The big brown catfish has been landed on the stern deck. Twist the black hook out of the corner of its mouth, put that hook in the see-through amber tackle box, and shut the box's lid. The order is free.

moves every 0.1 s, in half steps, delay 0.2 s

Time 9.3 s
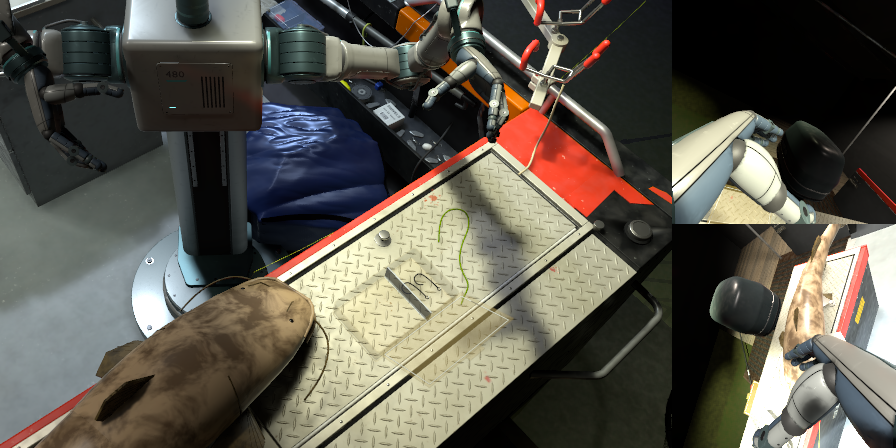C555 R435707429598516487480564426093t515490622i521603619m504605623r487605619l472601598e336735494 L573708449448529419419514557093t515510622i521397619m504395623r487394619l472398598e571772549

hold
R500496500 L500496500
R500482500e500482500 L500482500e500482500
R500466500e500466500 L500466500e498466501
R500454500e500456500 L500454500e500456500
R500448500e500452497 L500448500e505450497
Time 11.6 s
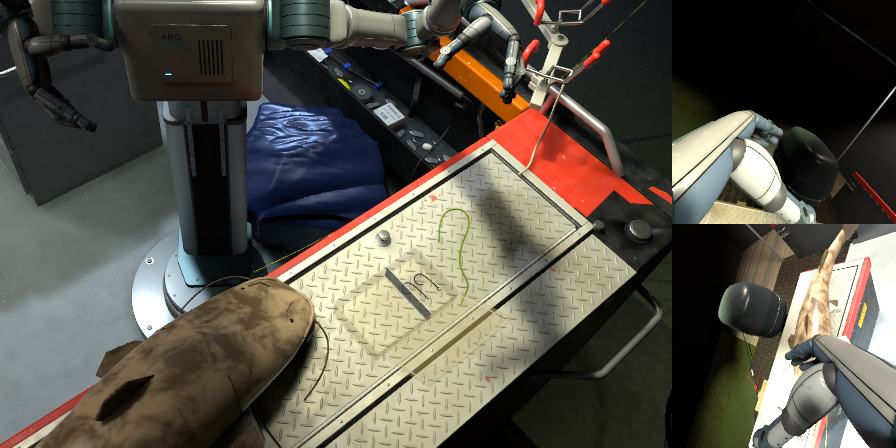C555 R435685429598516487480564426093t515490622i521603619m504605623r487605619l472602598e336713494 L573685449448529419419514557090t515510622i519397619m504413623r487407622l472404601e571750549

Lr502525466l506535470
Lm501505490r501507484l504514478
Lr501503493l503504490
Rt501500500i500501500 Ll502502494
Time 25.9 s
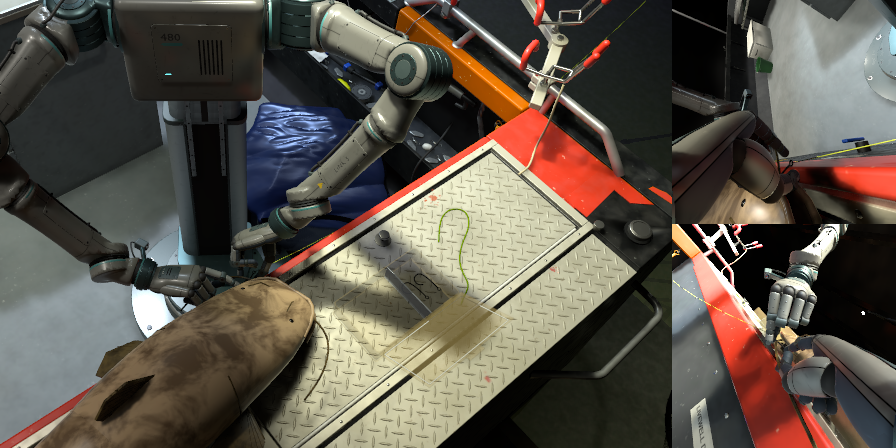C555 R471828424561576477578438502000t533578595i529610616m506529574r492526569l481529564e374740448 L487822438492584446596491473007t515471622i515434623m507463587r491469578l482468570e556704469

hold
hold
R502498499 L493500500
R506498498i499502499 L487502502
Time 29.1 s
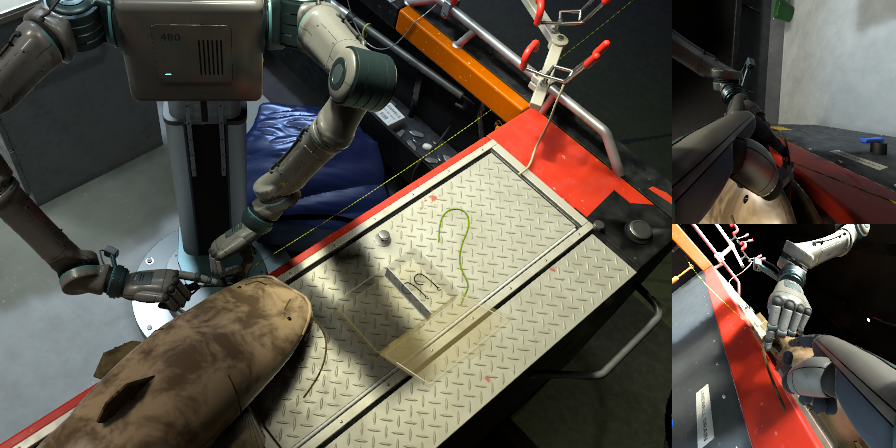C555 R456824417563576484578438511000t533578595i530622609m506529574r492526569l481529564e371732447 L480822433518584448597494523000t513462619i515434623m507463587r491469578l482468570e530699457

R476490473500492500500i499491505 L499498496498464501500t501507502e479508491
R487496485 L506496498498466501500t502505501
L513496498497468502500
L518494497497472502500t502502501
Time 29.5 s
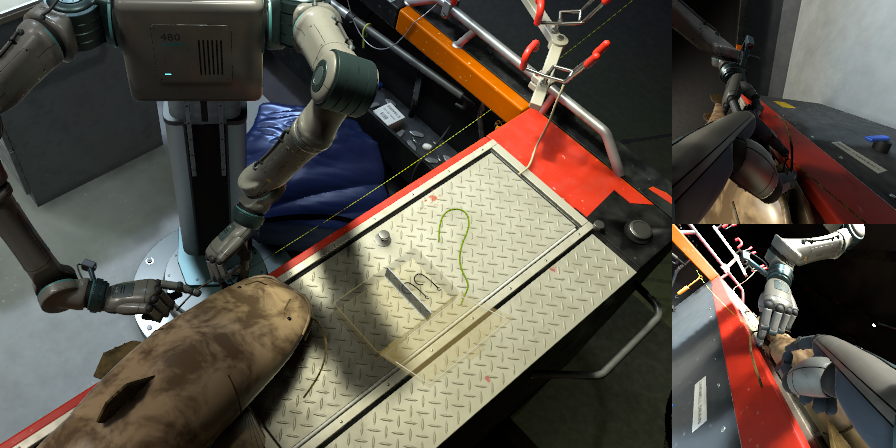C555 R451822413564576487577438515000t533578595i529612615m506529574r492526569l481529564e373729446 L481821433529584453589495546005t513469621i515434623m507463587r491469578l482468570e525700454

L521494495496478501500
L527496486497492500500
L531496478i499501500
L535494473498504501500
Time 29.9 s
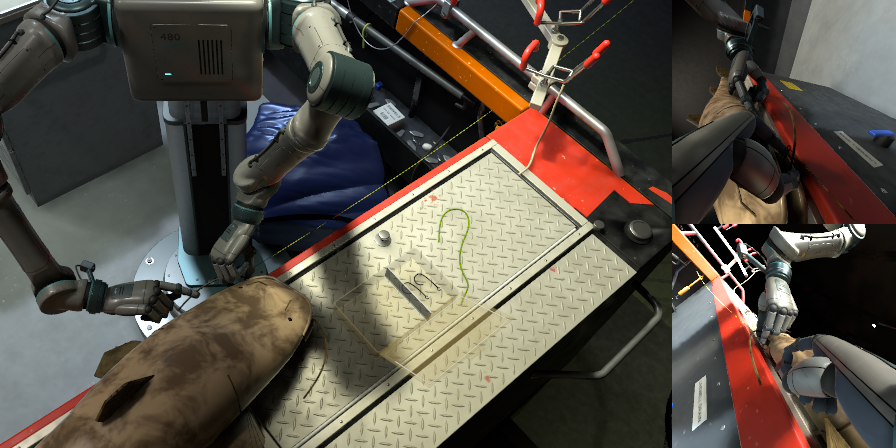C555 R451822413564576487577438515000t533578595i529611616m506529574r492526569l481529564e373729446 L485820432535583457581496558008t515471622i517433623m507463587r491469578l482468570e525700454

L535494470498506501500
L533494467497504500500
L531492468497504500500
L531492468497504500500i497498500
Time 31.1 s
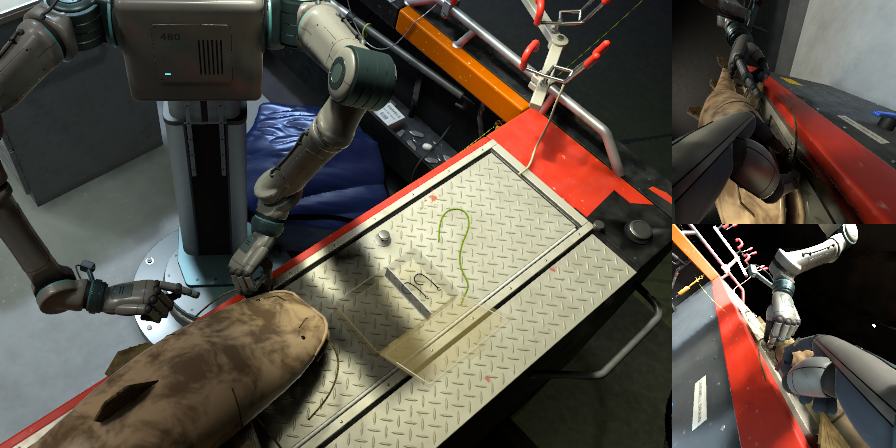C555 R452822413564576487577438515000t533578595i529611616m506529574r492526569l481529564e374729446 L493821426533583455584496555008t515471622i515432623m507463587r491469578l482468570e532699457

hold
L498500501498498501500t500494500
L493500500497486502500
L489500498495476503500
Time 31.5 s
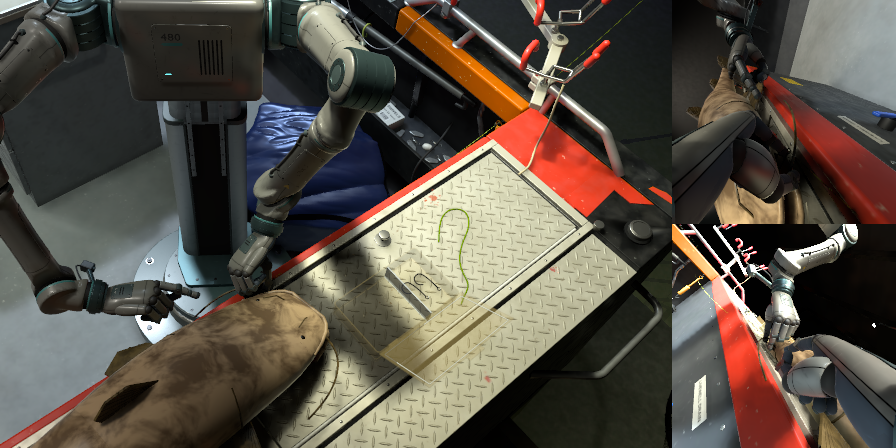C555 R452822413564576487577438515000t533578595i529611616m506529574r492526569l481529564e374729446 L493821426534582455582497556006t515469622i515433623m507464587r491469578l482468570e532699457

L489500498493472505500t499500500i500502500
L489500498494476502500t500496498i501507499m500501499r500500499l500500499
L493500500496486501500t500497500i501505499m499500500r499500500l500499500
Li501505499r499500500
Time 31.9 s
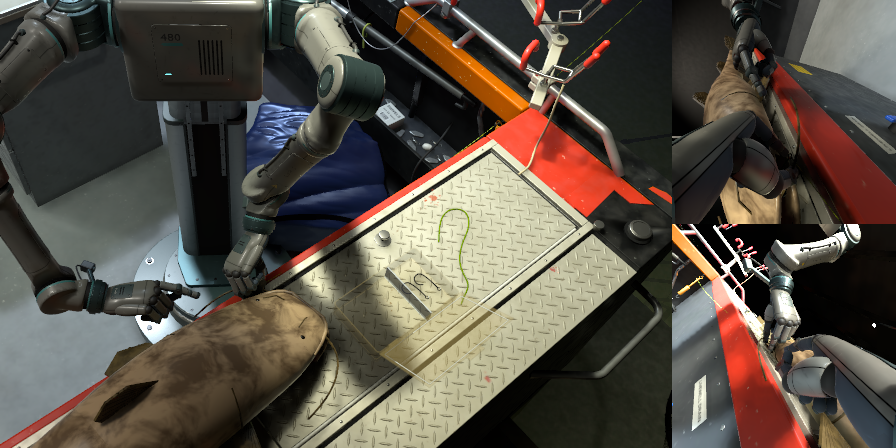C555 R452822413564576487577438515000t533578595i529611616m506529574r492526569l481529564e374729446 L491821426540582458572501570001t515466622i515435623m507464587r491469578l482468570e527702454

L502500499500500500500r500500501
Lt500501500i500501500r501500500
Lt500495498i499498501m501501499r501500498l501500500
Lt501489495i500504499m501502496r500501496l501501497
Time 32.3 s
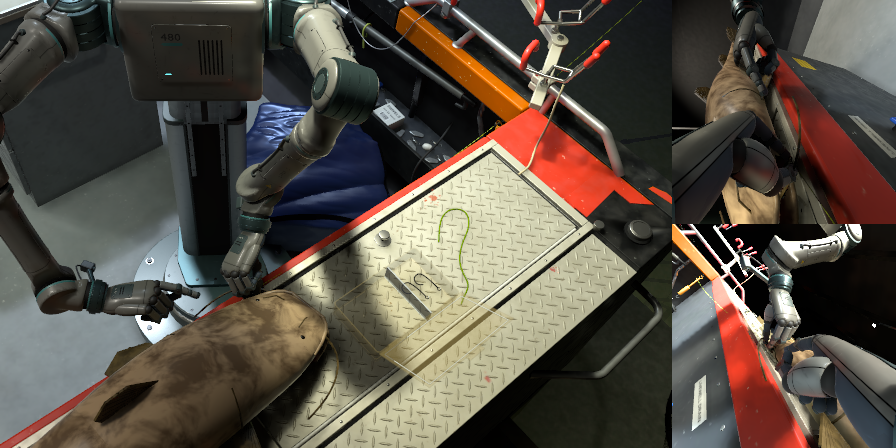C555 R452822413564576487577438515000t533578595i529611616m506529574r492526569l481529564e374729446 L491821426540581458570502571000t515463622i516440622m506464587r491469579l481467570e526703454

Lt499496500i500502500m501500500r499500500l501500501
Lt499503501i500503499m500499501r500500501
Li500501500
Li500502500
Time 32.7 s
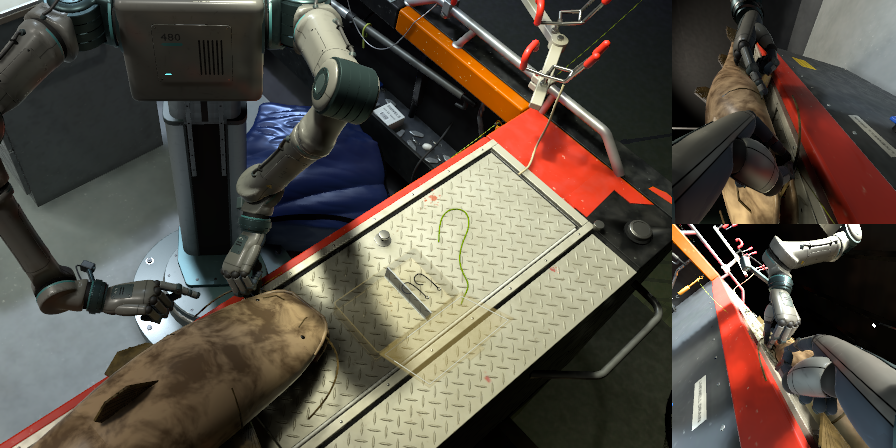C555 R452822413564576487577438515000t533578595i529611616m506529574r492526569l481529564e374729446 L491821426540581458570502571000t515461622i516442621m506464586r491469578l482468570e526703454

Li500501500
Li500503499
Li500504499
Li500501500
Lt501495498i501503499m500501499r500500499l500500499
Lt501490496i501508497m500502496r500501496l501501497
Lt502485494i502514495l501501496
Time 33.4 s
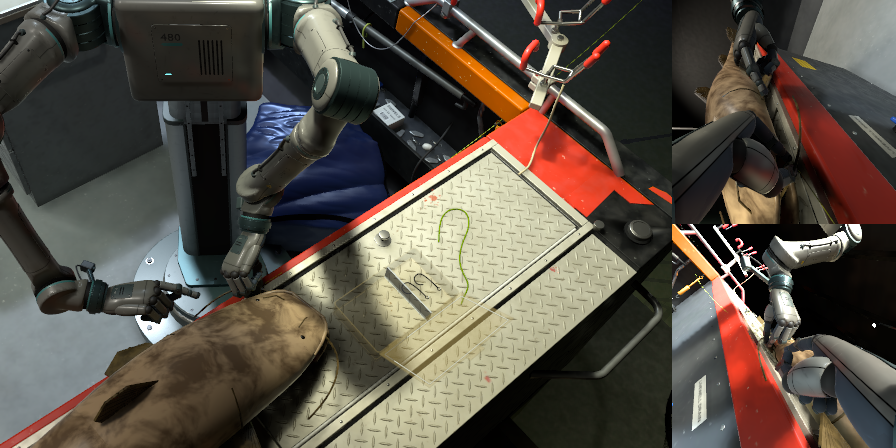C555 R452822413564576487577438515000t533578595i529611616m506529574r492526569l481529564e374729446 L491821426540581458570502571000t515463622i517444621m506463587r492469579l482468571e526703454

Lm500502496r500501496l502501496
Li502512496m500502496r500501496l502500496
Lt501489496m500502496r500501496l502500496
Lm500502496r500501496l501501496
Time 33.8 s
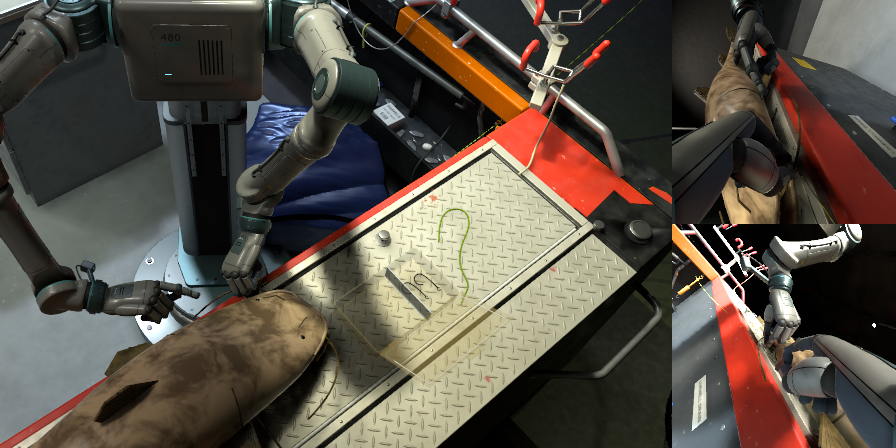C555 R452822413564576487577438515000t533578595i529611616m506529574r492526569l481529564e374729446 L491821426540581458570502571000t516460621i517446620m506465583r492470574l483469565e526703454

Lm501501496r500501496l500501496
Lm501501496r500501496l500501496
Lm501501496r500501496
L498498501m500501496r500501496
L498496501m500501496r500501496l500499498
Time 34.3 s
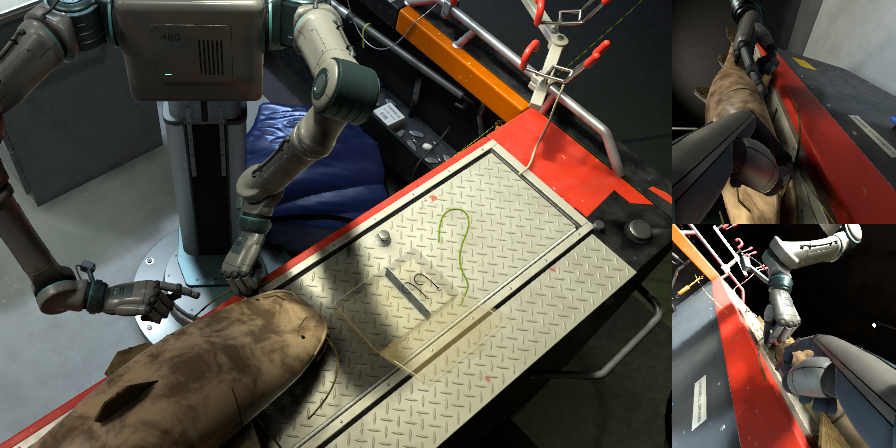C555 R452822413564576487577438515000t533578595i529611616m506529574r492526569l481529564e374729446 L491821426540581458570502571000t516460621i517446620m507467578r492471568l484470559e526703454

Lm500501496r500500496
L500496500m500501496
Lm500501496
hold
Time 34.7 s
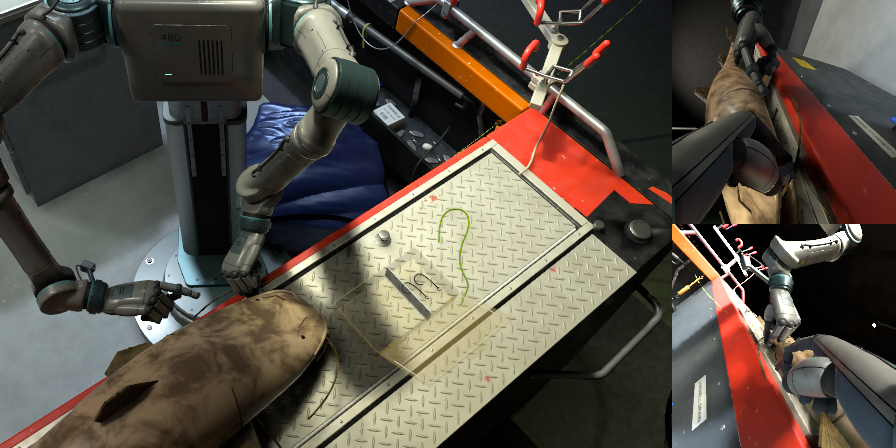C555 R452822413564576487577438515000t533578595i529611616m506529574r492526569l481529564e374729446 L491821426540581458570502571000t516460621i517446621m507468573r492472565l483469557e526702454

Lt500488495m500500497r500499498
hold
L497496500498496501500
L495496496492488503500
L493496490487482502500
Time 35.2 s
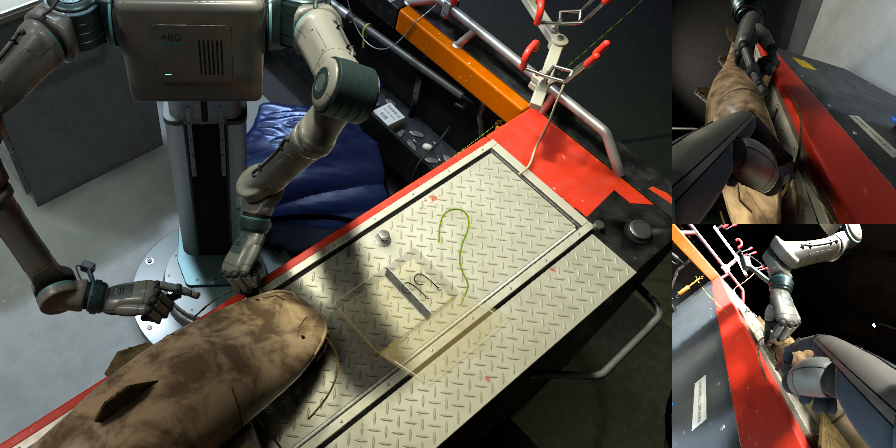C555 R452822413564576487577438515000t533578595i529611616m506529574r492526569l481529564e374729446 L491821426541581458568503573000t516460621i517446621m507468570r492471564l483469556e526703454

L492496489485482503500
L493496490486484505500
L494496492483490507500
L494496492485494506500
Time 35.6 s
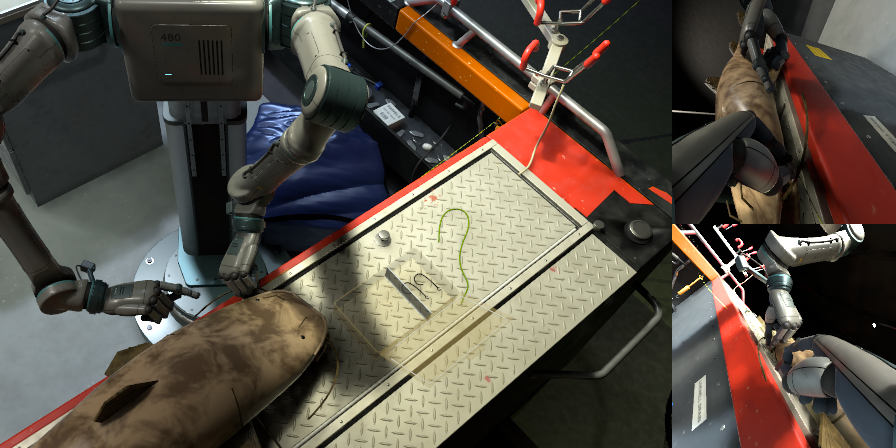C555 R452822413564576487577438515000t533578595i529611616m506529574r492526569l481529564e374729446 L490820424544578456559511580000t516461621i517447620m507468570r492471564l483469556e521707452

L497498495492498503500
Li501508497
hold
hold
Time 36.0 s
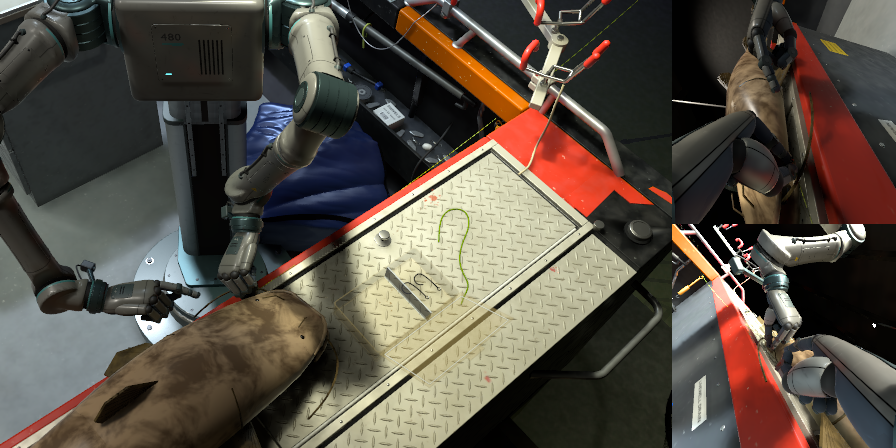C555 R452822413564576487577438515000t533578595i529611616m506529574r492526569l481529564e374729446 L490820423543576452556519580000t516462622i517448620m507468570r492471564l483469556e518709451

hold
L500496503500502497500t499484493
L500496507501502494500e496496501
L498496511505502489500e496494501
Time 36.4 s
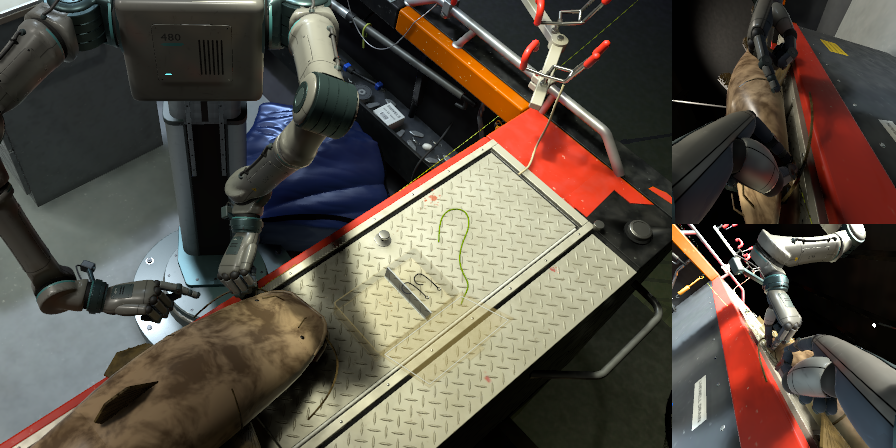C555 R452822413564576487577438515000t533578595i529611616m506529574r492526569l481529564e374729446 L490820423543576452557518580000t516461622i517447620m507468570r492471564l483469556e518708451

L498494511507502485500t499487494i502511496e491488501
L499494508505502489500t499487495i502514495e494494502
hold
Lt502497500i501505498m500500501r499500499
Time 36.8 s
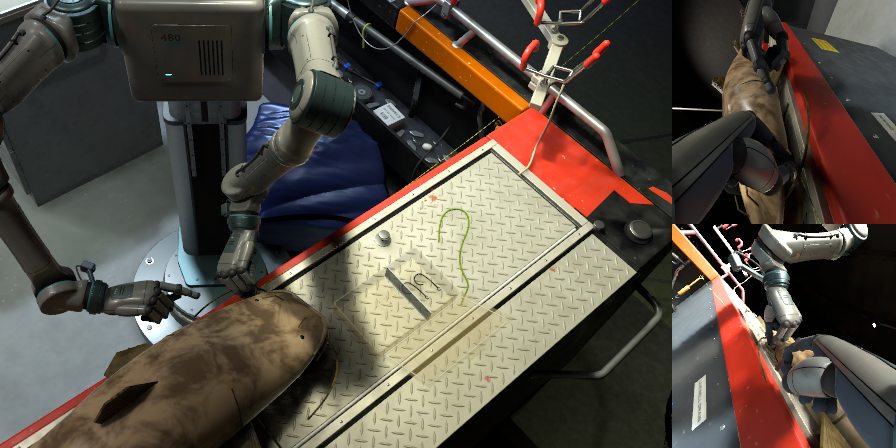C555 R452822413564576487577438515000t533578595i529611616m506529574r492526569l481529564e374729446 L490819425549574453559511580000t514455619i517448620m507468570r492471564l483469556e517707451

Li501505498m500500503r499500500l501500503
hold
Lt502495499m500500503
Lt502497499i501505498m500500503r500499501l500500502
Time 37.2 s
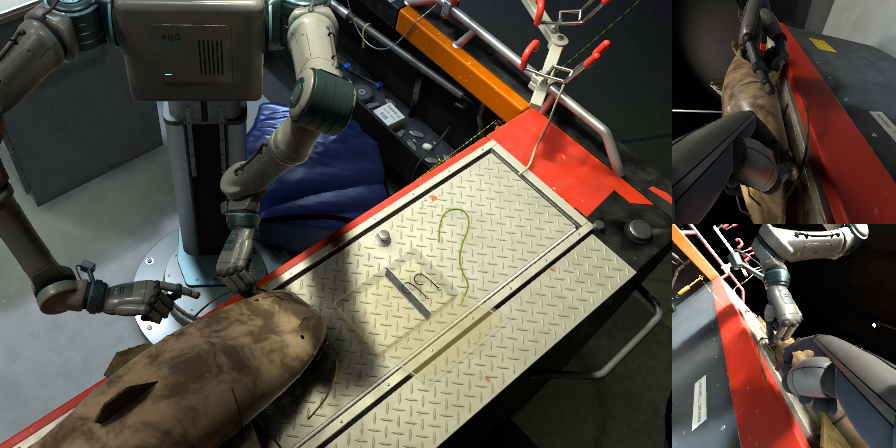C555 R452822413564576487577438515000t533578595i529611616m506529574r492526569l481529564e374729446 L490819425549574454559511580000t514456620i517447620m507467571r492471565l483469558e517707451

Lt502502500i500499500m500498505r500500503l500500506
Lt501507501i499494502m500498508r499498510l500499510
Lt501509501i498492502m499497513l500499506
Lt500499500i498489502r499498507l500498508
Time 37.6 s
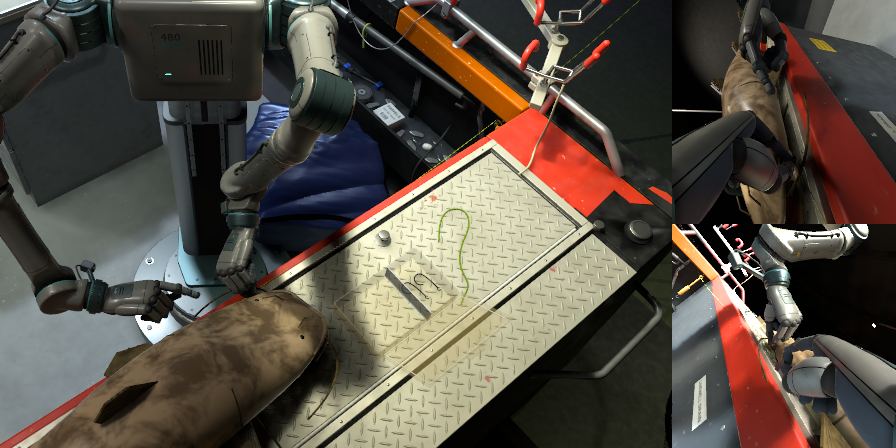C555 R452822413564576487577438515000t533578595i529611616m506529574r492526569l481529564e374729446 L490819425549574454559511580000t515458621i517446620m507466575r492470570l483469563e517707451

Lt500504501i499496501m500498507r500499503
Li500499500m500499503r500500502
hold
hold
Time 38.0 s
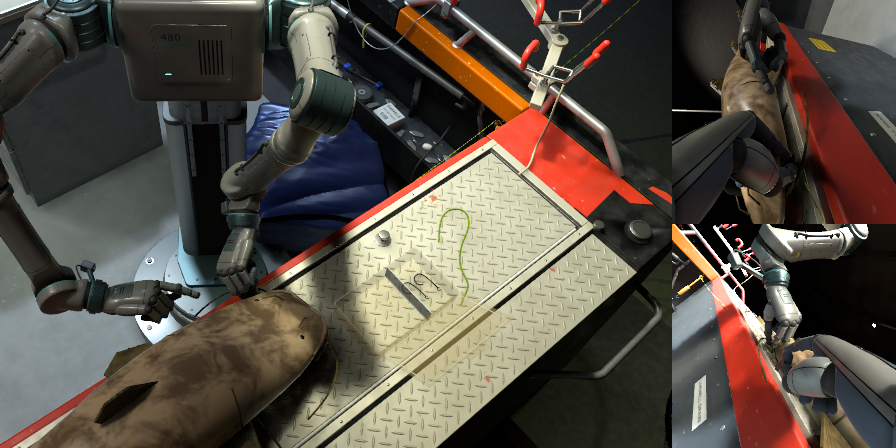C555 R452822413564576487577438515000t533578595i529611616m506529574r492526569l481529564e374729446 L490819425549574454559510580000t515464622i516439622m506464586r491468578l482468569e517707451

L500500500l500500501
L500502500503500500500
L502504499504500502500
L500506497504502502500
L499506498504502502500
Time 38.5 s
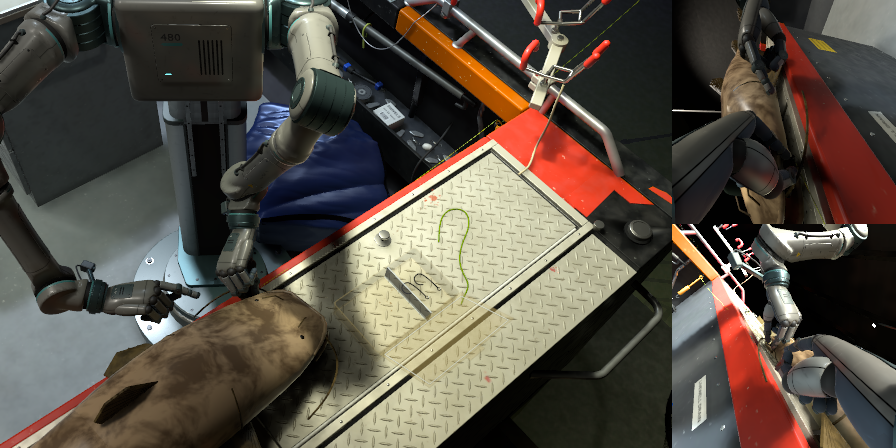C555 R452822413564576487577438515000t533578595i529611616m506529574r492526569l481529564e374729446 L490819425549575455559510580000t515466622i516439622m506464587r491469579l482468570e518707451

L500504500
L502502499
hold
hold
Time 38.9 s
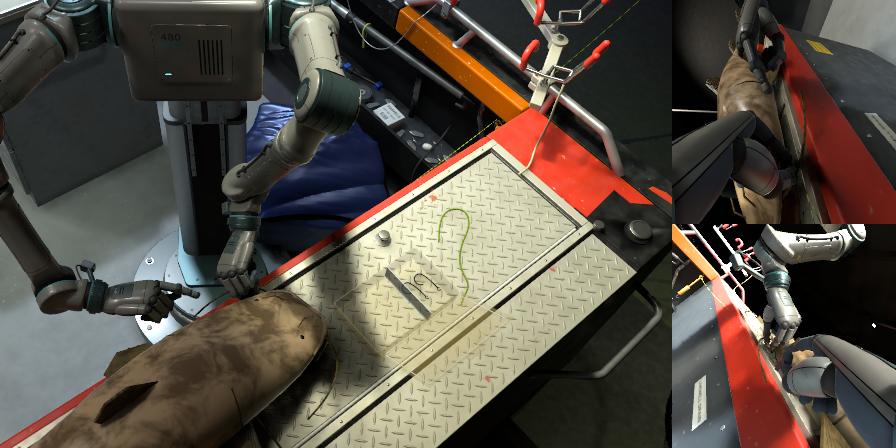C555 R452822413564576487577438515000t533578595i529611616m506529574r492526569l481529564e374729446 L490820425547576456560509580000t515466622i516440622m506464587r491469579l482468570e519707451

Lt500497500i499493501
Lt500494500i499496501
hold
Lt500495500
Lt500495500i500502500
Li500503499
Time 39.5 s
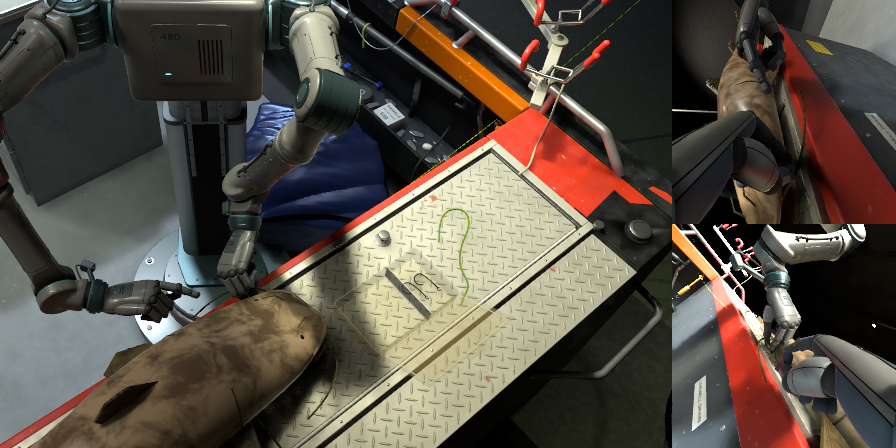C555 R452822413564576487577438515000t533578595i529611616m506529574r492526569l481529564e374729446 L490820425547576456560509580000t515461623i516439622m506463587r491469579l482468570e519707451

Lt500495499i501504499
Lt500498499
Li499495501
hold
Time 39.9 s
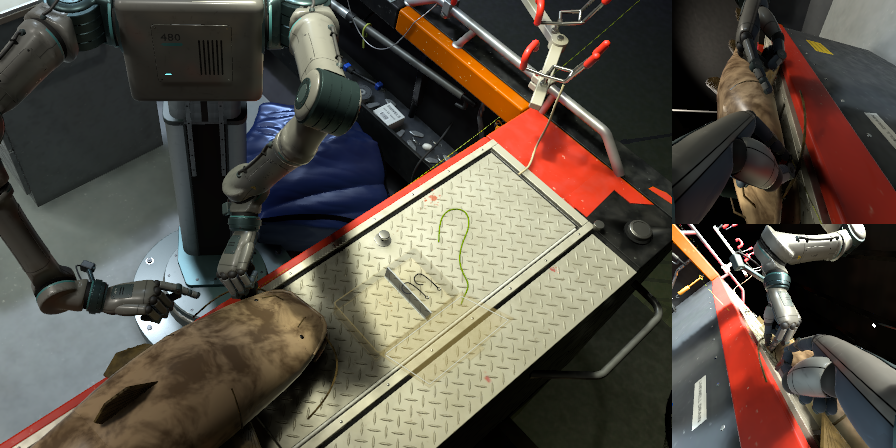C555 R452822413564576487577438515000t533578595i529611616m506529574r492526569l481529564e374729446 L490820425548576456560509580000t515461623i516441622m506463587r491469579l482468570e519707451

Li499496501
Li500502500
hold
Li501504499
Li501504499
hold
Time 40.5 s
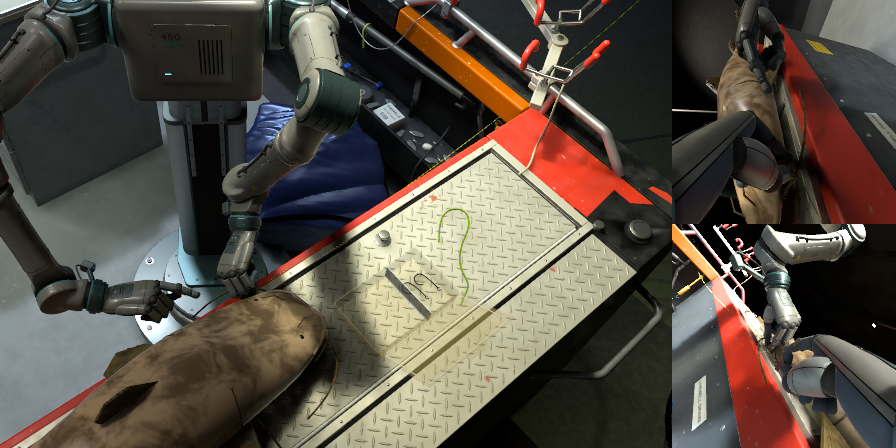C555 R452822413564576487577438515000t533578595i529611616m506529574r492526569l481529564e374729446 L490820425547576456560509580000t515461623i516442621m506463587r491469579l482468570e519707451

Li500502500
Lt500494498i499500500
Lt501489495i501505498m500502497r500501496l501500498
Lt502484493i502511497m500502496l502501496
L498500501498502497500t501484493i502512496m500502496r500501496
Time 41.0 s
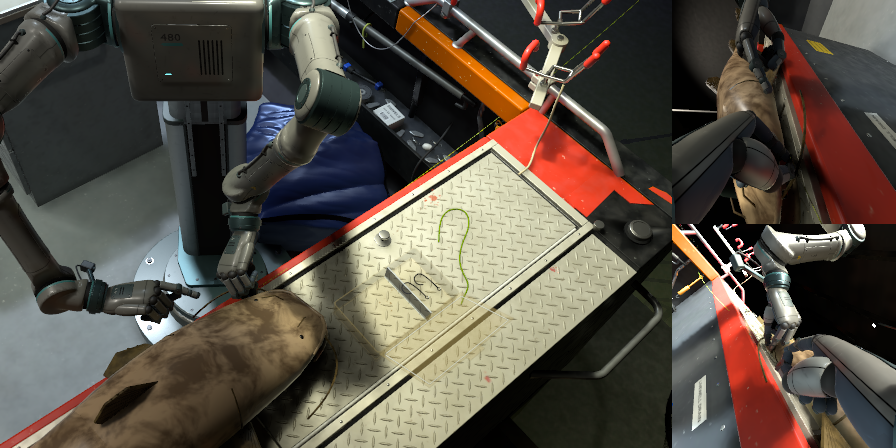C555 R452822413564576487577438515000t533578595i529611616m506529574r492526569l481529564e374729446 L490820425548576456560509580000t516460623i517443621m506463587r491469579l482468570e519707451

L496500501493502493500t501486494m501502496r500501496l502501496
L494500502491500491500t500484494i502513496m501502496r500501496l501501496
L494500502493500493500m500502496r500501496l501501496
L495500503495502496500m500502496r500501496l501501496
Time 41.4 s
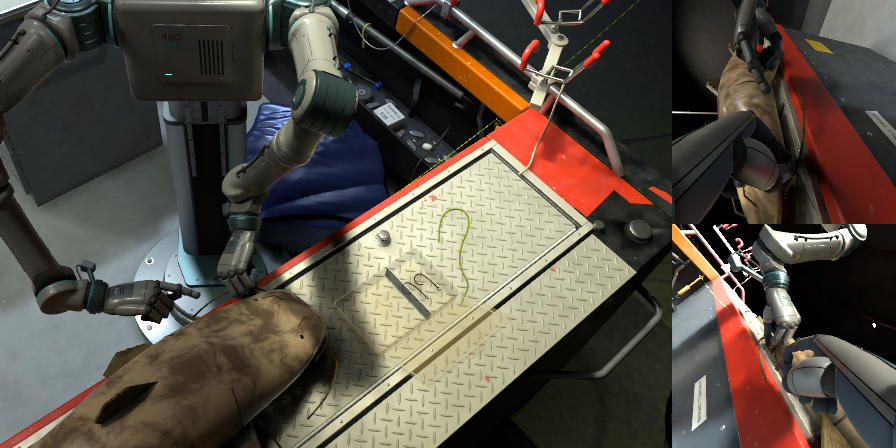C555 R452822413564576487577438515000t533578595i529611616m506529574r492526569l481529564e374729446 L490821425550573453561509579000t516459622i517445621m506464584r491470574l483469565e515709450

Lm500502496r500501496l501500497
hold
Lt501482492i501510496m500501496r500501496l500499498
L496498501500500500500
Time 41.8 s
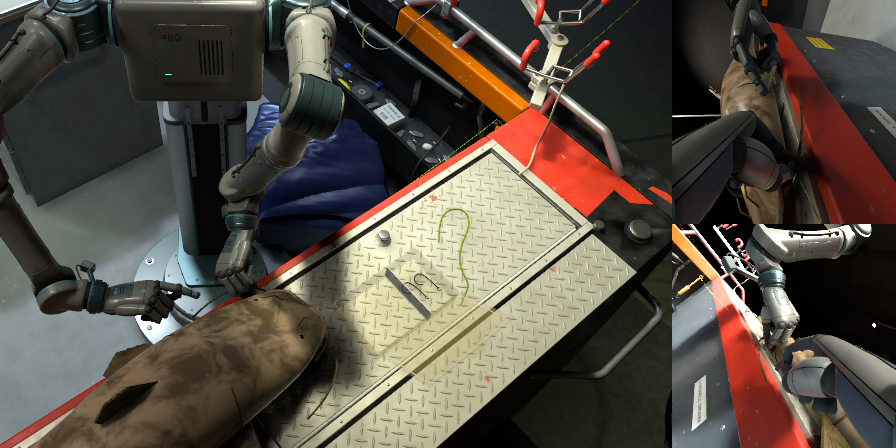C555 R452822413564576487577438515000t533578595i529611616m506529574r492526569l481529564e374729446 L490821425551570451561510578000t516459623i517446621m506465581r492471570l484470560e513709450

L496498498498496501500m500501496r500500496l500500498
L494498495496494501500m501501496r500500496l500499498
L493496490493492500500
L493496490494492502500m501501496r500500497
L493496490494494502500
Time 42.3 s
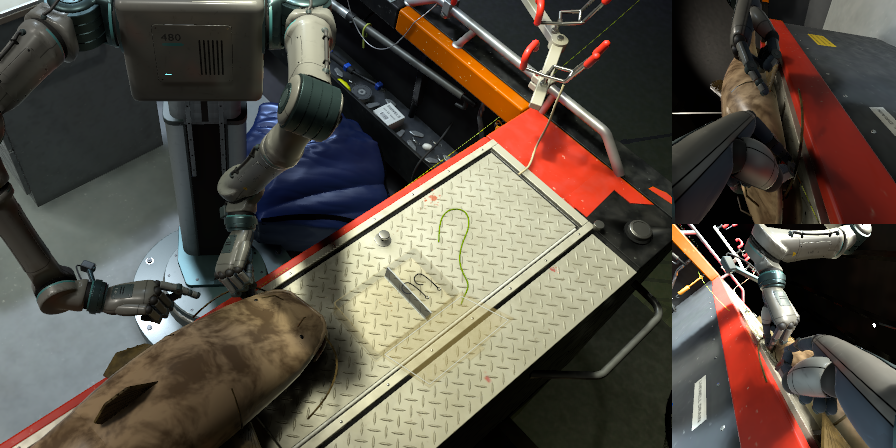C555 R452822413564576487577438515000t533578595i529611616m506529574r492526569l481529564e374729446 L490820424553569451558512580000t516459623i517446620m506466578r492472566l483469557e511710450

L493496487493494500500i501508497m500501496r500499498
L495496486494494499500m500501496
L496496491494496499500
L496496491494498499500i501506498m500501497
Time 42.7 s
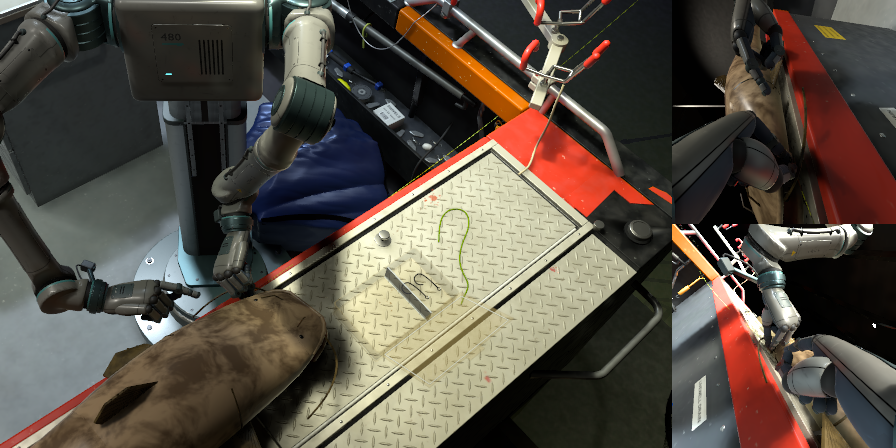C555 R452822413564576487577438515000t533578595i529611616m506529574r492526569l481529564e374729446 L489820423555567451554516583000t516461623i517448620m507466574r492471564l483469556e509712450

hold
L497496492
hold
hold
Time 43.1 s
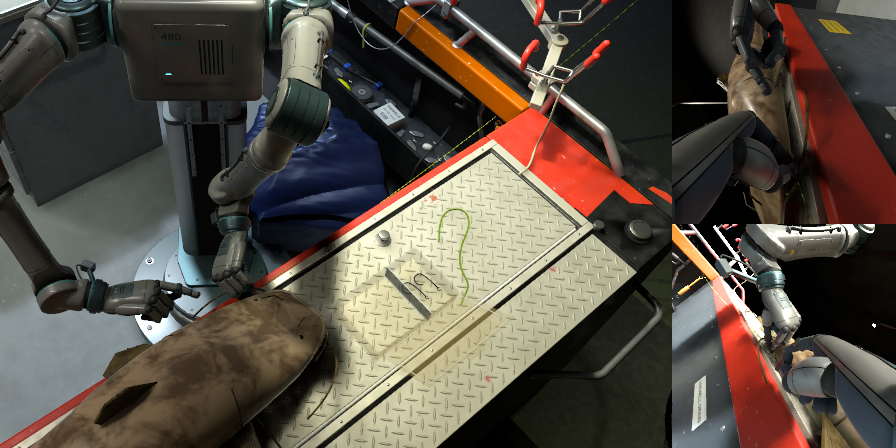C555 R452822413564576487577438515000t533578595i529611616m506529574r492526569l481529564e374729446 L489820423557566451553517583000t517462623i517448620m507467571r492471564l483469556e507712450

L496496491
hold
L496494491
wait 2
L495494493499506498500t499479491i501505498
L494496495499512498500
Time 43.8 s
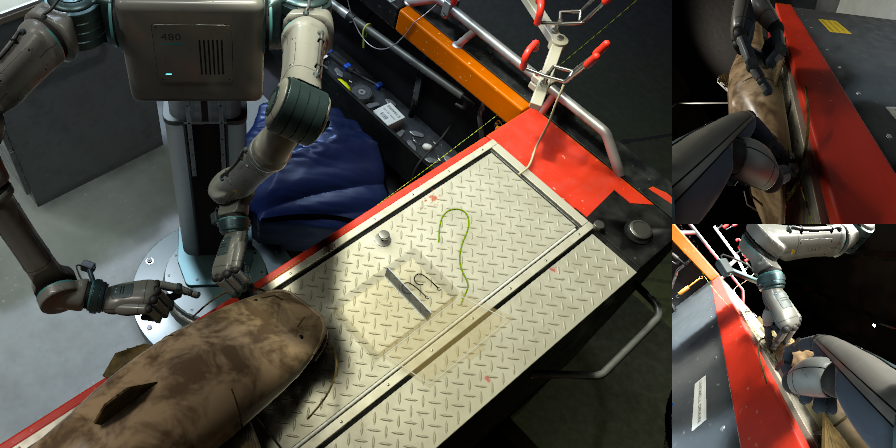C555 R452822413564576487577438515000t533578595i529611616m506529574r492526569l481529564e374729446 L489820423557566451553517583000t517462623i517448620m507467570r492471564l483469556e507712450

L494496495498514501500
L494496495498514501500
hold
L491496494500504500500
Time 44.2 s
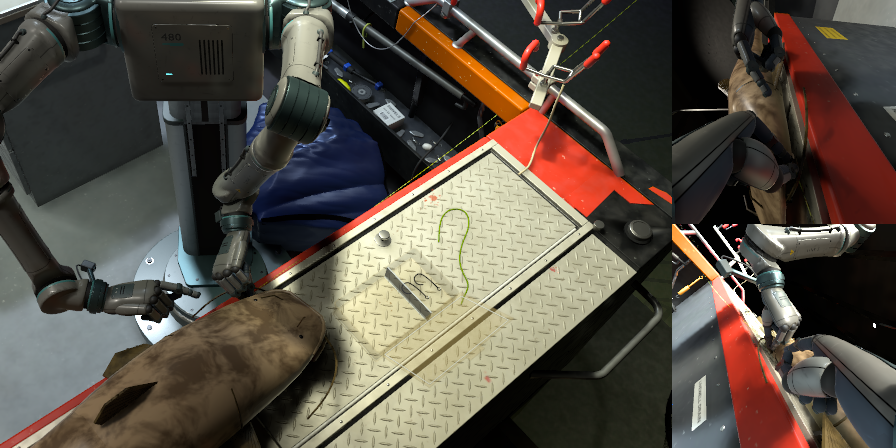C555 R452822413564576487577438515000t533578595i529611616m506529574r492526569l481529564e374729446 L489820423553566447559517579000t517462623i517448620m507467570r492471564l483469556e507711450

hold
hold
L496496498t498479491
L497496500
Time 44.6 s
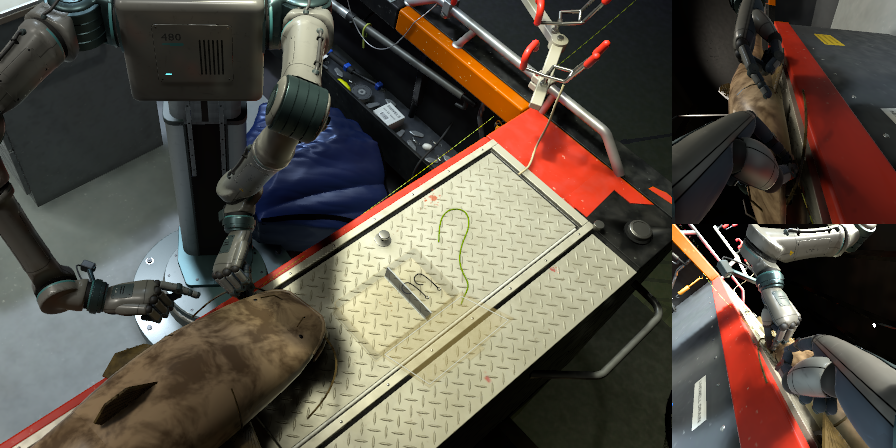C555 R452822413564576487577438515000t533578595i529611616m506529574r492526569l481529564e374729446 L488820423552566446561516578000t517462623i517448620m507467570r492471564l483469556e507711450

L498498504500500497500
L499498506502500496500
L499498506505502494500i502510497
L500498507507502493500i502513496
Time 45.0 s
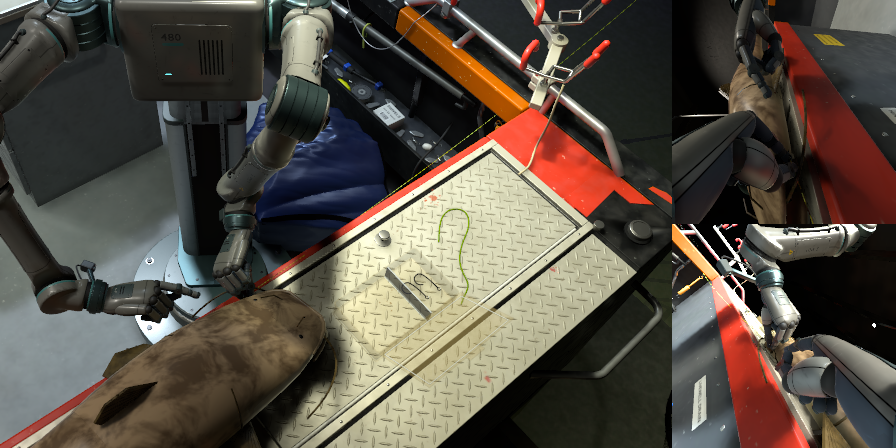C555 R452822413564576487577438515000t533578595i529611616m506529574r492526569l481529564e374729446 L488819424553566446561516578000t515458622i517444621m507467570r492471564l483469556e507710450

Le506498501
L500500503500500497500
hold
hold
